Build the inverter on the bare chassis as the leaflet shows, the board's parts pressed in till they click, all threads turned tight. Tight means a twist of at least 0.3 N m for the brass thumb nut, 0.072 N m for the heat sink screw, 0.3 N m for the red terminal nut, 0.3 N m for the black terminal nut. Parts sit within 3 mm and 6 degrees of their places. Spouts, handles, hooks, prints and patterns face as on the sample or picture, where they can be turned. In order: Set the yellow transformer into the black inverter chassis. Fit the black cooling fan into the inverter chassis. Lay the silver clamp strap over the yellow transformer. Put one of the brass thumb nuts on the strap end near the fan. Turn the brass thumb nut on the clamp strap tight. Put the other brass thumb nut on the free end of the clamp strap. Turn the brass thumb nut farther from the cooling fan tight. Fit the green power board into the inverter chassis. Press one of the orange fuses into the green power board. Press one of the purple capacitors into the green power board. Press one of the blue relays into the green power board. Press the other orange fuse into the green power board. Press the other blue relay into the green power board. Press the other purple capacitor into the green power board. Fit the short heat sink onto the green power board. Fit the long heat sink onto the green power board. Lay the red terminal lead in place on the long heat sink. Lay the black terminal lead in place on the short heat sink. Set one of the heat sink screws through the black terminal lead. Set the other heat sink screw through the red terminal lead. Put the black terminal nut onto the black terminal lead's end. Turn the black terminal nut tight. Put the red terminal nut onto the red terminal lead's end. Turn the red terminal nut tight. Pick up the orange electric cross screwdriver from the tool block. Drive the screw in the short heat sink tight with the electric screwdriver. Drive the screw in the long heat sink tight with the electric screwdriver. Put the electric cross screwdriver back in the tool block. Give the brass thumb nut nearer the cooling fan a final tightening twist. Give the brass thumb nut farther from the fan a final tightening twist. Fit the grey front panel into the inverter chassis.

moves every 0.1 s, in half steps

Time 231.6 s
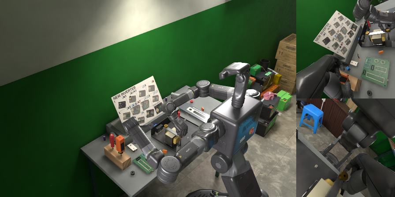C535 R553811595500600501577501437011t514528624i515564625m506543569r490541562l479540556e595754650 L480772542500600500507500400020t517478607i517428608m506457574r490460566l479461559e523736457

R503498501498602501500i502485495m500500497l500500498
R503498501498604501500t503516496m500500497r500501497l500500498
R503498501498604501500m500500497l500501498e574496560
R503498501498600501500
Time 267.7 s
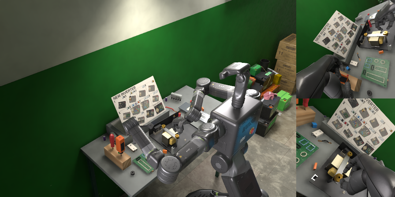C535 R546803593501600500429500571007t515531622i516563623m506544573r490540565l479539559e593750649 L480772542500600500507500400020t517478607i517428608m506457574r490460566l479461559e523737457

Rt500491502i499509502m500500501r500500501l500500501
hold
hold
hold
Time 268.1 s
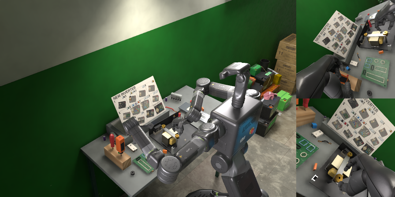C535 R546803592500600500429500571020t515522624i515571625m506544574r490540566l479539560e593750648 L480772542500600500507500400020t517478607i517428608m506457574r490460566l479461559e523737457

hold
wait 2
R501508502
R503516501e501526494
R503518501e503530498
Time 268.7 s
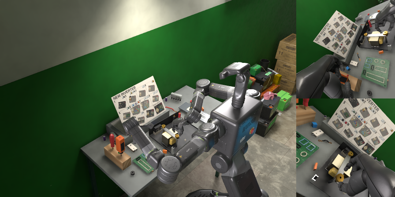C535 R546805592500600500429500571020t515522624i515571625m506544574r490540566l479539560e593752648 L480772542500600500507500400020t517478607i517428608m506457574r490460566l479461559e523736457

R503516501e503528498
Re501516497
hold
R501498502
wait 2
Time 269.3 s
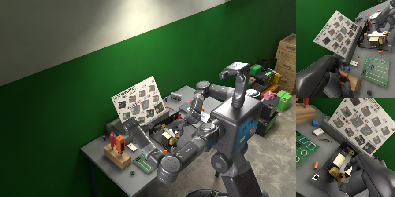C535 R546807592500600500429500571020t515522624i515571625m506544574r490540566l479539560e594755648 L480772542500600500507500400020t517478607i517428608m506457574r490460566l479461559e523737457

R503502501
R503506501
R501508502e502516496
R501508502e503520498
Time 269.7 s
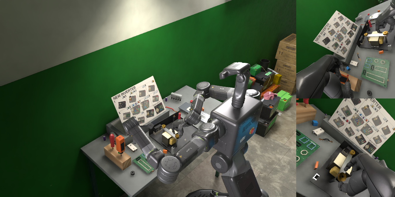C535 R546808592500600500429500571020t515522624i515571625m506544574r490540566l479539560e594757648 L480772542500600500507500400020t517478607i517428608m506457574r490460566l479461559e523736457

R503508501e504526495
R503508501e504524495
R501508502
R501508502
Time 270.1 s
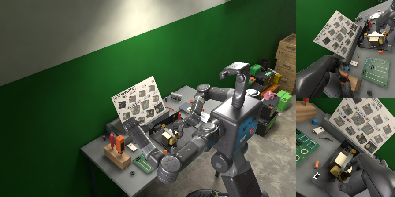C535 R546811592500600501429500571020t515522624i515571625m506544574r490540566l479539560e595761647 L480772542500600500507500400020t517478607i517428608m506457574r490460566l479461559e523736457

hold
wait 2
Rt500503500i500498500
R501498502500496500500t500510498i500492498m500500498r500500499l500500499
R501498502500488500500t500504499i500497499m500500501r500499500l500499500
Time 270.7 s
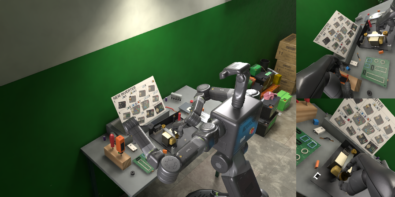C535 R546811592500600501428500569013t515527624i515567624m506544573r490540565l478539559e595761648 L480772542500600500507500400020t517478607i517428608m506457574r490460566l479461559e523736457

R499500503500478500500t500498500i500501500m500500501r500500501
R499500503500456500500t500496501r500500501
R501498502500436500500
R504498502498428501500e541470550
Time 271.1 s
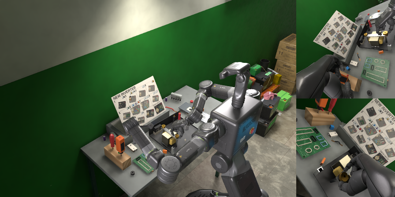C535 R546811592500600501408500539018t515523624i516570625m506543574r490540566l478539560e600758654 L480772542500600500507500400020t517478607i517428608m506457574r490460566l479461559e523736457

R504498502498430501500
R501498502500442500500
R500496500500456500500
R501498502498476501500
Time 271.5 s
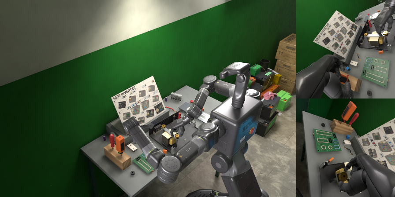C535 R546811593500600501400500501018t515523624i516570625m506544574r490540566l478539560e608753662 L480772542500600500507500400020t517478607i517428608m506457574r490460566l479461559e523736457

hold
hold
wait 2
R502498499
R503498498
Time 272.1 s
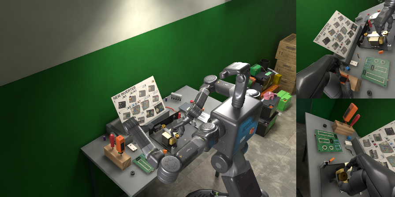C535 R546811593499600500400499500018t515523624i516570625m506544574r490540566l478539560e609753663 L480772542500600500507500400020t517478607i517428608m506457574r490460566l479461559e523736457

hold
hold
hold
Rt500506500i500497500
hold
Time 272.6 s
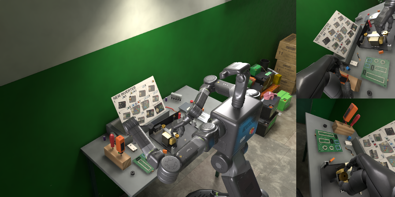C535 R546811592499600500400499500015t515526624i516568625m506543574r490540566l478539560e609753663 L480772542500600500507500400020t517478607i517428608m506457574r490460566l479461559e523736457

Rt500506500i500497500
Rt499500500i500497500
Rt500499500i500497501
Ri499496500
Rt501511498i501493498m500500499r500500499l501501499
Rt503529490i504476490m500500497r500500497l501501498
Rt505542480i507463480l501500497
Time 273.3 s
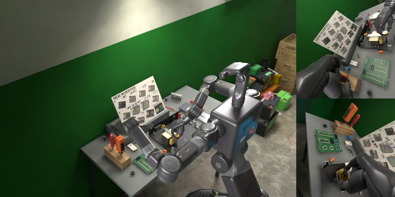C535 R546811592499600500400499500010t516528625i516564625m506544573r490540565l479539559e609753663 L480772542500600500507500400020t517478607i517428608m506457574r490460566l479461559e523736457

Rt505545476i507460477m500500497r500500497l501500497
R502498499499500498500i507460476m500500497r500500497
R500498500m500500497r500500497l500500498
Ri508459476m500500497r500500497l500500498
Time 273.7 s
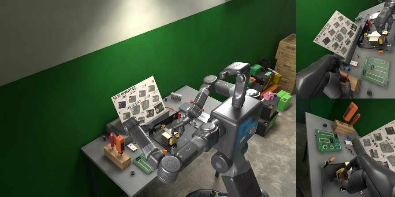C535 R546811592500600500400500500008t516531624i516564625m506544570r490540562l479539556e609753662 L480772542500600500507500400020t517478607i517428608m506457574r490460566l479461559e523736457

Rm500500497r500500497l500500498
hold
R500498500501508502500m500500497r500501498l500501498e491498494
R501498502501526502500e480504484
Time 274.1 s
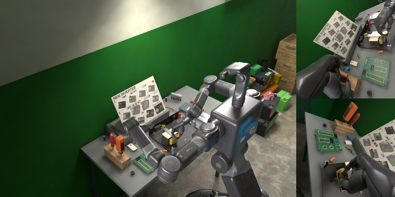C535 R546811592500600500400500502008t516530624i515564625m506544566r490540559l479540553e608753662 L480772542500600500507500400020t517478607i517428608m506457574r490460566l479461559e523736457

R501498502500538500500m500500497r500501498l500501498
R501498502500542500500
R499498503500532500500
R500498504500516500500t510543477m500501499r499501499l500501499
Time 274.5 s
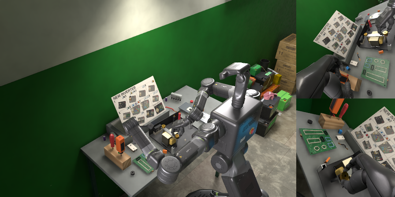C535 R546811592500600500404500529008t510531624i516563625m506544563r491541557l478541551e603756658 L480772542500600500507500400020t517478607i517428608m506457574r490460566l479461559e523737457

hold
hold
Rt512543477r500502499
R500498504502510499500
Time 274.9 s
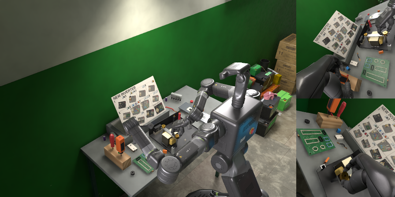C535 R546811592500600500405500530008t510531624i517563625m506545563r490542556l478542551e603756657 L480772542500600500507500400020t517478607i517428608m506457574r490460566l479461559e523737457

R500498504502526499500
R500498504500538500500t513543476i507460477e474510471
R500498504500542500500
R502498503500534500500
